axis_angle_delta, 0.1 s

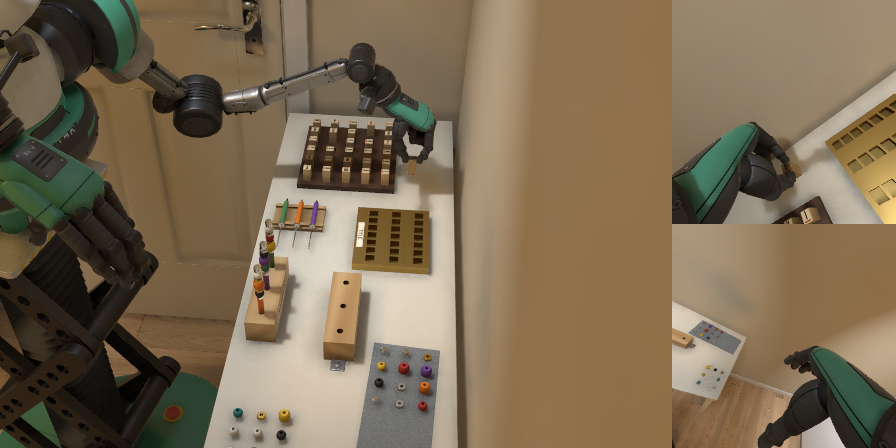R 367 -307 479, -1 0 -100, 100 0 -1, 96, tips 15 -12 123, 21 106 124, 4 106 125, -13 107 122, -28 104 102. L 542 448 97, 0 0 -100, -98 -20 0, 3, tips 15 -34 124, 16 -60 125, 7 -44 65, -10 -41 57, -21 -40 52. Base. Camera 795 -789 1036, -24 71 -66, 95 31 0

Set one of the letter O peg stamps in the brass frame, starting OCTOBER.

right position: 0.0 0.0 0.0; thumb: 0.0 0.0 0.0
left position: 2.3 -4.5 0.2; rotation: 0.00 0.01 1.00 1.0; gripper: 0.0; thumb: 0.1 -1.4 -0.5; index: 0.2 1.3 -0.5; middle: 0.0 -0.1 -0.2; ring: -0.1 -0.1 -0.1; little: 0.0 0.0 0.0
base: 0.0 0.0 0.0
